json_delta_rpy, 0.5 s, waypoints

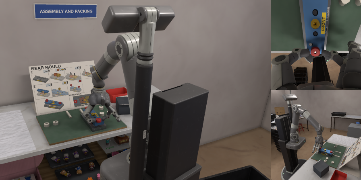R 468 -50 66, 0 0 -100, -26 -97 0, 35, tips 0 -31 158, 30 108 170, 0 27 160, -30 106 171. Base. Camera -639 729 812, 67 -63 -38, -66 -75 6

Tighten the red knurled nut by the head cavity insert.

{"arm": {"position": {"x": 0.3, "y": 0.4, "z": -0.5}, "rotation": {"roll": -0.1, "pitch": 0.0, "yaw": 44.7}, "grip": 0.16, "thumb": {"thumb_x": 0.0, "thumb_y": 5.6, "thumb_z": -0.4}, "index": {"index_x": 0.0, "index_y": 16.3, "index_z": -12.5}, "middle": {"middle_x": 0.0, "middle_y": -4.6, "middle_z": 0.0}, "ring": {"ring_x": 0.0, "ring_y": 18.0, "ring_z": -14.4}}, "base": {"forward": 0.1, "left": 0.0, "turn_left": 0.0}}
